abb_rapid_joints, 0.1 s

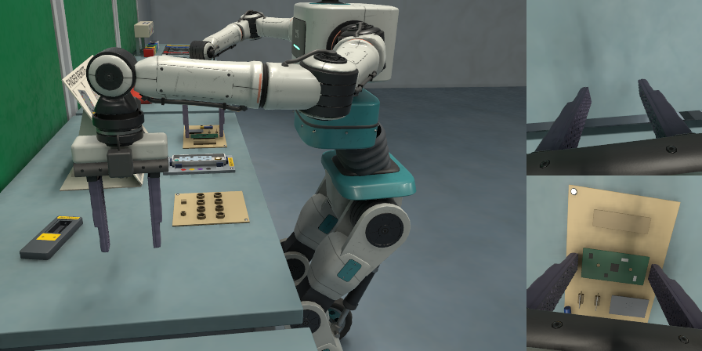R joints 92 59 -104 116 -95 79 -35, 399 -257 821, 0 0 -100, 100 5 0, 98. L joints 80 68 -74 67 -96 95 -85, 482 550 888, 0 0 -100, -99 -12 0, 66. Torso joints 315. Base. Camera 334 1197 1252, -8 -93 -37, -100 8 2
T_ROB_R: MoveAbsJ [91.7,58.6,-103.6,116.4,-94.5,78.9,-35.0], vmax, fine, tool0;
T_ROB_R: g_MoveTo 97.8;
T_ROB_L: MoveAbsJ [80.3,67.8,-73.8,66.9,-96.3,95.2,-84.9], vmax, fine, tool0;
T_ROB_L: g_MoveTo 66.1;
Set_torso [314.7];
Set_base [0.0,0.0,0.0];

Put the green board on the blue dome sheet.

T_ROB_R: g_MoveTo 85.8;
Set_base [0.2,0.0,0.0];
